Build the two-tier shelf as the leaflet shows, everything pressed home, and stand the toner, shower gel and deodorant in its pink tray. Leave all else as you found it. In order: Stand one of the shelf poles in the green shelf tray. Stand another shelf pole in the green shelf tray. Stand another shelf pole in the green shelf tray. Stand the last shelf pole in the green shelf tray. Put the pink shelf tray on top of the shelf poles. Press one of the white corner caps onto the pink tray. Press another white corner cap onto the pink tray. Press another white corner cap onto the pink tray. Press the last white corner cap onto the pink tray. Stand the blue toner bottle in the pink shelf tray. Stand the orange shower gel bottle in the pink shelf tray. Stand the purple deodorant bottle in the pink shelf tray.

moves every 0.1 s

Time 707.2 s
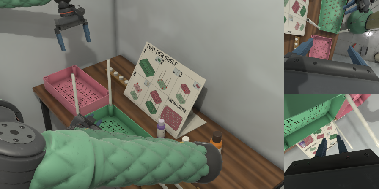C537 R456746546524537589419457540032e543688430 L433689596519595477423500437110e297640588

R533497478493501519500
R533499478493503519500e525485460
R533500478493504519500e522484462
R532500478493506518500e519485465
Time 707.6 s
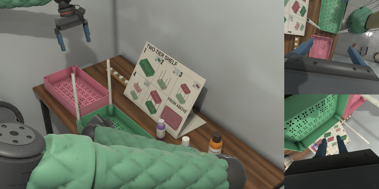C537 R469746537515552584435441548032e553683413 L433689596519595477423500437110e297641588

R532500478493508517500e516486467
R531502479492509516500
R530503480492510515500
R529503480492511514500
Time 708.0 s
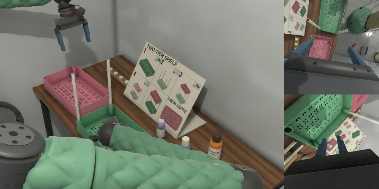C537 R482747529512564576457434562032e559677399 L433689596519595477423500437110e297640588

R528504480492512513500
R527504482492513513500
R526504482491514512500
R524505482491515511500
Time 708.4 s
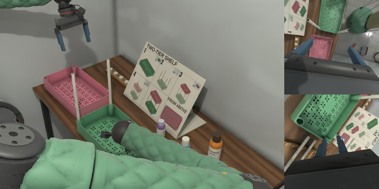C537 R494749522512574566481436575032e562674390 L433689596519595477423500437110e297640588

R524505483491516510500e504492493
R522506484491516509500
R522505484490516508500
R521507483490515508500
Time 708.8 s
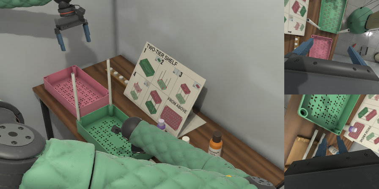C537 R503752515515584552508446584032e563672386 L433689596519595477423500437110e297641588

R520506484491516508500
R519506484491516508500
R519506484490516508500
R520506485490516507500
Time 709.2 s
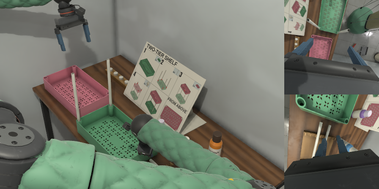C537 R511755509515592537532460586032e564671383 L433689596519595477423500437110e297641588

R519506485490517507500
R518506485490517507500e501497502
R518505485490516508500
R519506485490516508500
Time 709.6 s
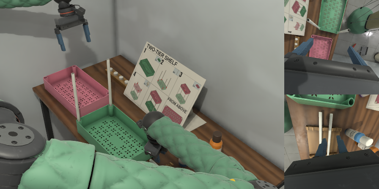C537 R519758504512597521556476580032e564670382 L433689596519595477423500437110e297640588

R518509484490516507500
R517514485491516507500
R517522485491516507500
R515527487492514506500
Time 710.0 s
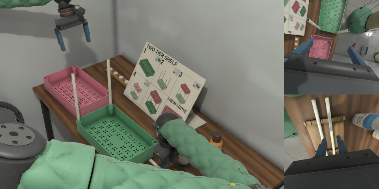C537 R526763499505600507573492568032e563673380 L433689596519595477423500437110e297640588

R509530491495509504500
R504525495498504502500
R501514497
hold
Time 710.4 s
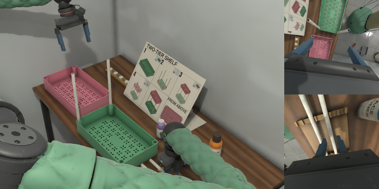C537 R529775496500600500580500560032e561678380 L433689596519595477423500437110e297640588

hold
R499509500e498504510
R499520501
R499524501
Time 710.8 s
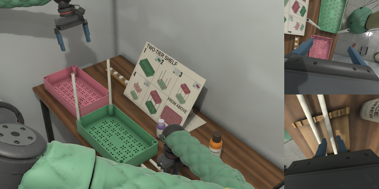C537 R529779496500600500580500560032e561679382 L432689596519595477423500437110e297640588

R500519500
R499510499500500500500
hold
hold
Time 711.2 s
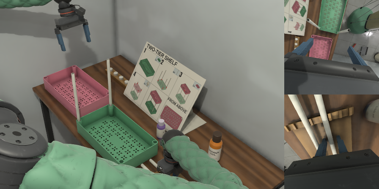C537 R529784496500600500580500560032e559682383 L433689596519595477423500437110e297640588

R500498499500500500468
hold
hold
hold
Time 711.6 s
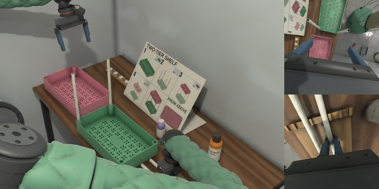C537 R529784496500600500580500560012e560682383 L433689596519595477423500437110e297640588

hold
hold
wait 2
R501486499500499499500
R503471501500497497500
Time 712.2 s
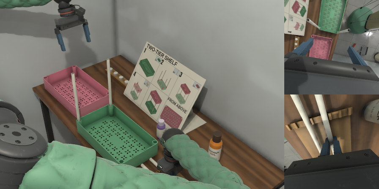C537 R530781496501600500579499561012e560681382 L433689596519595477423500437110e297640588

R506459504501494492500
R508457506500490488500e509474513
R510460508500488485500
R511465511500488484500
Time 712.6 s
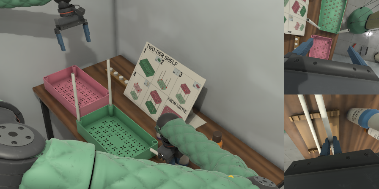C537 R533764500519598502568486571012e564671385 L432689596519595477423500437110e297640588

R509474512500489485500
R509477514500488485500
R508480514500488485500
R507481514500488485500
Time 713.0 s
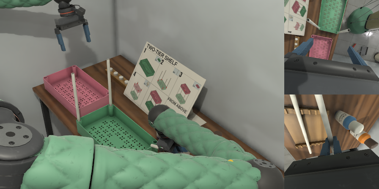C537 R537756506538592507551473582012e565664392 L433689596519595477423500437110e297640588

R505483514500488485500
R504484515500488485500
R502485516501488484500e498488526
R502484516501488484500
